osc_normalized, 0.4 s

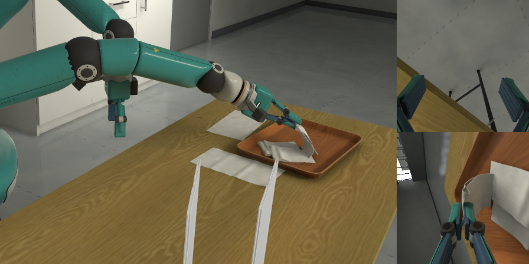R 860 -238 819, 89 -15 -44, -43 7 -90, 3. L 463 -87 756, 0 0 -100, 0 100 0, 96. Camera 267 -1329 1280, 29 88 -38, 96 -28 7

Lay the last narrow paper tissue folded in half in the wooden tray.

[-0.262, 0.040, -0.217, 0.059, 0.390, 0.004, 0.89, 0.000, 0.000, 0.000, 0.000, 0.000, 0.000, -1.00]
